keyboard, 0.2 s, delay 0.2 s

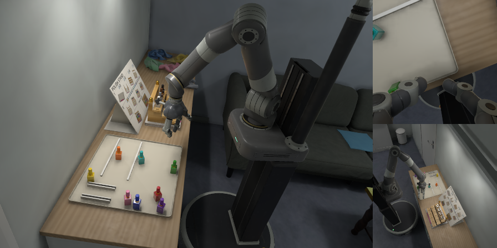R 34 755 1022, 3 100 6, 49 -6 87, 24, tips 0 -25 176, 30 123 159, 0 23 178, -30 125 157. Base. Camera 1687, 8 57 82, 99 -13 0

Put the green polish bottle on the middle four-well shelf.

> d9 f10 s47
